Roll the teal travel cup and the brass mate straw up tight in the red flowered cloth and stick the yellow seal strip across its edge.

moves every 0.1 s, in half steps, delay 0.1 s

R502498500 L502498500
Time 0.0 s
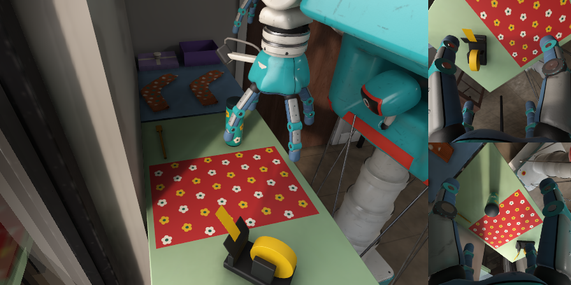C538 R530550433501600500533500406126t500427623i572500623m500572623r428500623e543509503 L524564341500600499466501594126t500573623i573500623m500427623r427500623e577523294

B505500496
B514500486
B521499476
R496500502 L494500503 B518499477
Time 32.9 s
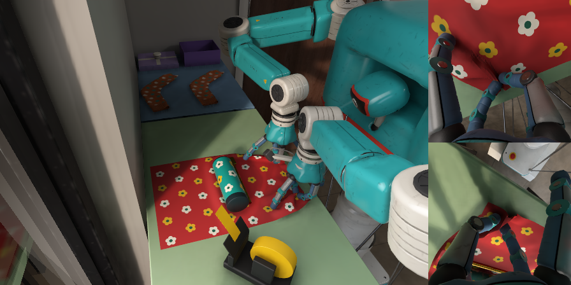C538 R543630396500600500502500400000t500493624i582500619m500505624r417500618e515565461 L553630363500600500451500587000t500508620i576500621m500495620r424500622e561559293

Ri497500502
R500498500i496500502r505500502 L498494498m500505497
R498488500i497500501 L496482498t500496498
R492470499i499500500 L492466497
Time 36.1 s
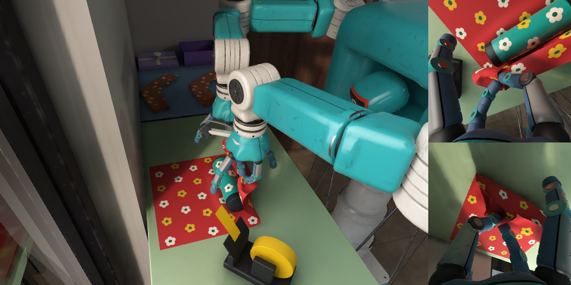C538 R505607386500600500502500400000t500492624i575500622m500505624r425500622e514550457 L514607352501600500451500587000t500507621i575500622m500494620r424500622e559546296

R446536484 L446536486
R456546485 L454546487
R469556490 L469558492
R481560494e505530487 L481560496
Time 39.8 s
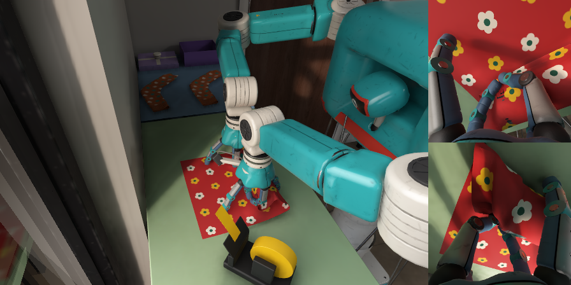C538 R515628391500600500502500400000t500492624i575500622m500505624r425500622e514561462 L525628357500600500451500587000t500507621i575500622m500494620r424500622e559557296

R534498512 L534498512
R519498508 L519498508
hold
hold
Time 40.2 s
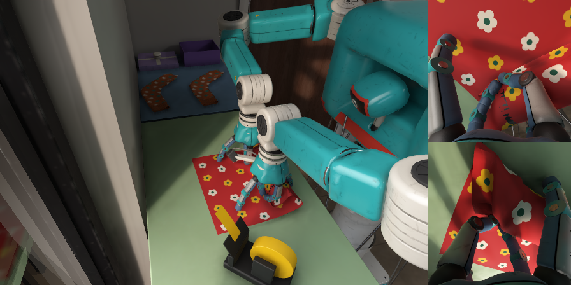C538 R523628394500600500502500400000t500492624i575500622m500505624r425500622e514561464 L532628360500600500451500587000t500507621i575500622m500494620r424500622e560557295

hold
hold
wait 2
R500498504t500509495i502500499m500488493r498500499 L504496498t500498498i502500499m500503498r499500499
R499496506t500497498i510500495m500502497r490500495 L503496494t500507501i510500495m500493501r491500495
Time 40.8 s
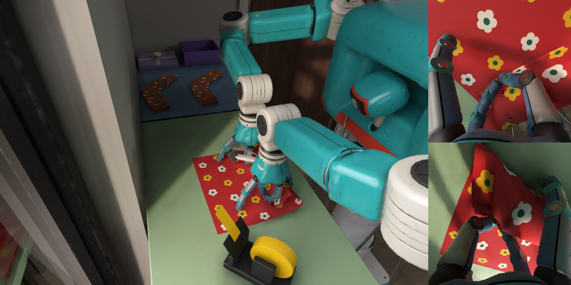C538 R522628394500600500502500400000t500492624i575500622m500505624r425500622e515561464 L532628359500600500451500587000t500507621i575500621m500494620r424500622e560557295

R497496508t500484499i512500494m500517499r487500493 L503496492t500517502i513500493m500482503r486500491
R497494508t500480499i514500491m500522499r484500490 L501494492t500519503i516500490m500478504r484500490
R499486508i510500493m500522501r487500491 L501486492i513500491r486500491
R499476506m500513501r490500493 L501476492t500507500i510500493m500490501
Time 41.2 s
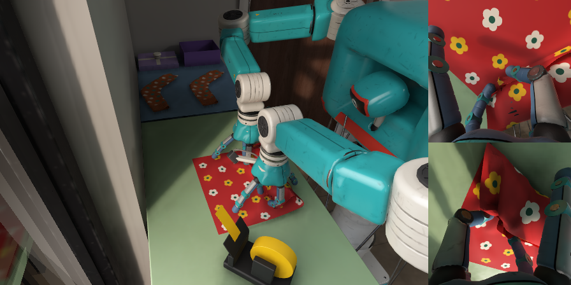C538 R522628395500600500502500400028t500478623i588500615m500519623r411500614e515561465 L532627358500600500451500587031t500523623i589500614m500479623r411500614e560557294

R497462506i505500496m500506500 L501462492r495500496
R495452507 L499452492
R486450504 L489450489
R472458499i503500497 L476458485
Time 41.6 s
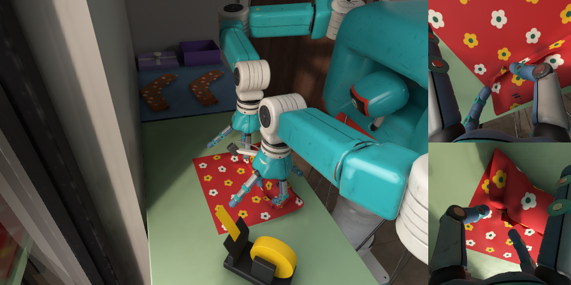C538 R520620396500600500502500400042t500472623i592500612m500528623r405500609e514557467 L531619356500600500451500587042t500528623i595500609m500472623r404500609e561553291

R447474490i503500497 L447474480
R423490481i503500497 L423490477
R415502478 L415504476
R417508479 L421510477
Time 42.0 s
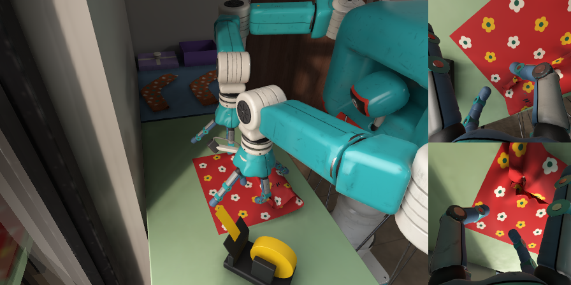C538 R505616393500600500502500400042t500472623i592500612m500528623r405500610e514554464 L516615351500600500451500587042t500528623i595500610m500472623r404500608e560551294

R444518484 L446520484
R471526491 L471526491
R492518499 L492518497
R500504500
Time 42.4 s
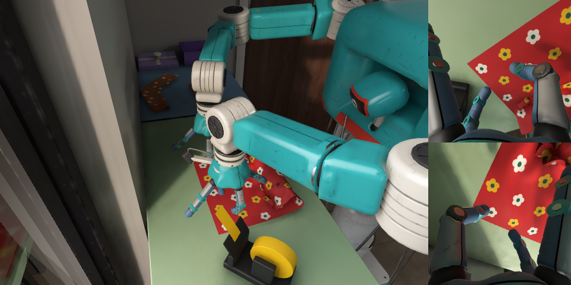C538 R496620391500600500502500400042t500472623i592500612m500528623r405500610e514557461 L508620348501600500451500587042t500528623i595500610m500472623r404500608e558554297

hold
hold
R496506496 L496512498
R487516495 L491526495
